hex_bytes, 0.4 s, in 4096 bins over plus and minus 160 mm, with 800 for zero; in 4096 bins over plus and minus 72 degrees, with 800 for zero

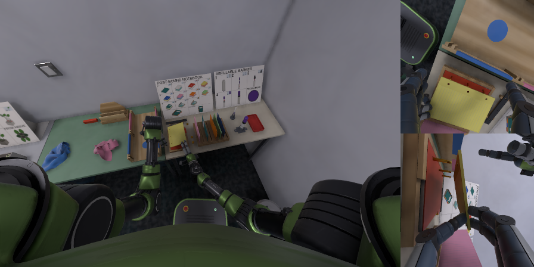R -108 807 420, -43 -19 88, -14 -95 -27, 0, tips 0 -7 143, 12 8 146, -12 7 146. L -265 747 438, 0 100 0, -55 0 83, 126, tips 0 75 145, 12 -74 147, -12 -74 147. Base. Head 2 58. Camera 1648, 0 85 52, 100 0 0

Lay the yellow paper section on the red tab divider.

8057EA7FC800800800FFF800800800800800800800800800800800800800800800000800800800800800800800800800800800800800800
